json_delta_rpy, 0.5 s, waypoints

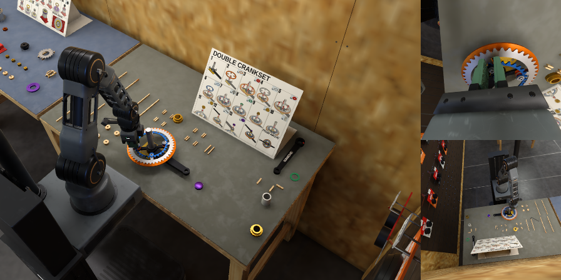R 332 76 75, 0 0 -100, 85 52 0, 14. Base. Camera -278 -723 1273, 51 36 -78, 58 -82 0

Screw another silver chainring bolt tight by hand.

{"arm": {"position": {"x": -8.1, "y": -12.5, "z": -0.2}, "rotation": {"roll": 0.0, "pitch": -0.1, "yaw": 58.9}}, "base": {"forward": -0.2, "left": 0.0, "turn_left": 0.0}}
